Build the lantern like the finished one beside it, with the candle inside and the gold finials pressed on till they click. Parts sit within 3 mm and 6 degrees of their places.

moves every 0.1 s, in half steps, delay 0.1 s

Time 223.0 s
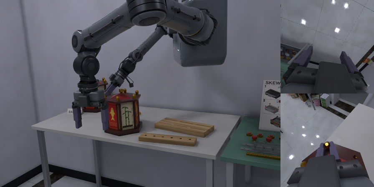C513 R441596682434571475465500594020e540501729 L452582498500600500405500532094e503484454

R500514500
R500514500
R500510500
R500506500
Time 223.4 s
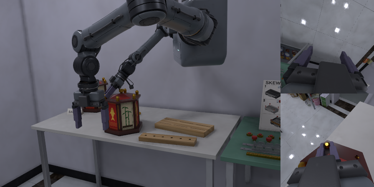C513 R441599682434571475465500594020e540503729 L452582498500600500405500532094e503484454

hold
hold
R506510501501500496500
R510516501501500494500
R512522500501500494500
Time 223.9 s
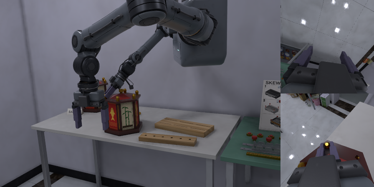C513 R441599682434571475465500594020e540503729 L452582498500600500405500532094e503484454

R512526500501500492500
R512524500
hold
R512522500
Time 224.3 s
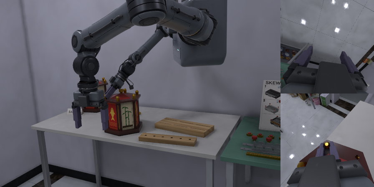C513 R441599682435572475465501594020e540503729 L452582498500600500405500532094e503484454

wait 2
R506512499500500498500
R500504498500500500500
R498502498500500500500 L502500498
hold
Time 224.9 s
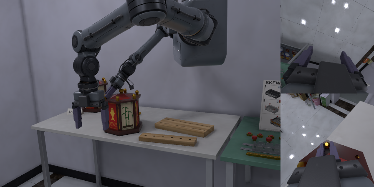C513 R441599682434571475465500594020e540503729 L452583498500600500405500532094e503484454

hold
R500500500500500500512
hold
hold
hold
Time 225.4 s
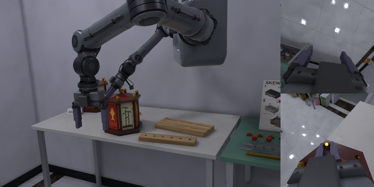C513 R441599682434571475465500594032e540503729 L452582498500600500405500532094e503484454

hold
hold
R500490500
R500470500
R501454518500498498500
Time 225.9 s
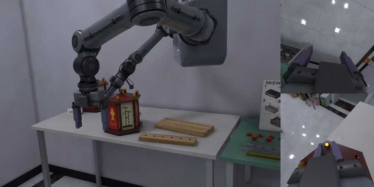C513 R441596682434571475465501594032e540501729 L452582498500600500405500532094e503484454

R503452549503492496500
R508466578503488494500
R518492596503486492500
R527512601503486492500
